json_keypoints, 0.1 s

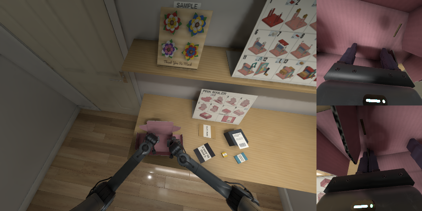R 373 -113 30, 43 -1 -90, 3 100 0, 7. L 376 41 17, 17 -1 -99, 4 100 0, 70. Base. Head 0 63. Camera 223 0 946, 45 0 -89, 0 -100 0
{"right": {"points": [321.6, -111.9, 137.9, 373.0, -126.9, 29.7, 373.9, -99.7, 29.8]}, "left": {"points": [355.3, 42.2, 135.0, 377.6, 86.4, 16.8, 374.3, -3.5, 16.8]}, "base": [0.0, 0.0, 0.000], "head": [0.001, 1.101]}

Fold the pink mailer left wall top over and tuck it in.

{"right": {"points": [318.9, -111.7, 129.6, 369.4, -126.9, 21.0, 370.2, -99.7, 20.9]}, "left": {"points": [352.7, 43.4, 122.9, 375.5, 87.6, 4.8, 372.8, -2.2, 4.9]}, "base": [-0.1, 0.2, 0.000]}
